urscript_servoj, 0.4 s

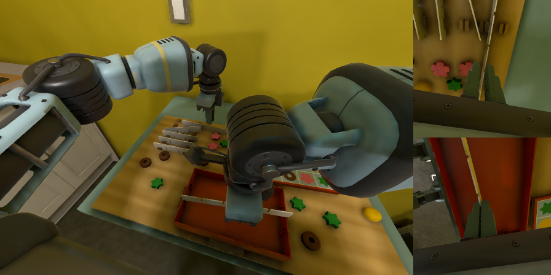R joints 139 14 -93 120 -79 84 9, 360 -1 89, 6 1 -100, 99 11 6, 1. L joints 132 17 -98 62 98 -87 -54, 652 128 76, 5 -1 -100, 99 -14 5, 9. Torso joints 323. Base. Head 15 44. Camera 220 22 408, 70 19 -69, 27 -96 0
servoj([2.4181, 0.2520, -1.6205, 2.0946, -1.3850, 1.4644, 0.1509]) # right
rq_move(253) # right
servoj([2.2963, 0.3035, -1.7094, 1.0885, 1.7154, -1.5164, -0.9387]) # left
rq_move(233) # left
set_torso([0.323])
set_base([0.000, 0.000, 0.0000])
set_head([0.2699, 0.7623])

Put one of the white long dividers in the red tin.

servoj([2.4023, 0.2448, -1.6242, 2.0841, -1.3499, 1.4606, 0.2403]) # right
rq_move(255) # right
servoj([2.2724, 0.2513, -1.7137, 0.9621, 1.7287, -1.5552, -0.9157]) # left
rq_move(232) # left
set_base([0.000, 0.000, -0.0001])
